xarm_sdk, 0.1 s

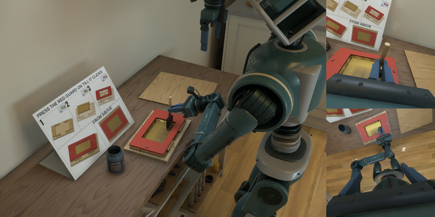R 288 18 499, 0 0 -100, 0 -100 0, 110. L 456 -21 127, 90 10 -42, 10 -99 -2, 10. Base. Camera -108 1074 999, 40 -71 -58, -87 -49 0
right.set_servo_cartesian([287.5, 17.9, 499.2, -180.0, 0.0, 0.0])
right.set_gripper_position(850)
left.set_servo_cartesian([455.7, -20.6, 127.1, -177.9, -65.4, 3.8])
left.set_gripper_position(74)
base.move(0.0, 0.0, 0.0)

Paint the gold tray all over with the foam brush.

right.set_servo_cartesian([287.6, 18.0, 499.3, -180.0, 0.0, 0.0])
left.set_servo_cartesian([455.6, -12.9, 127.2, -178.3, -65.2, 4.1])
left.set_gripper_position(0)
base.move(0.0, -0.1, 0.0)
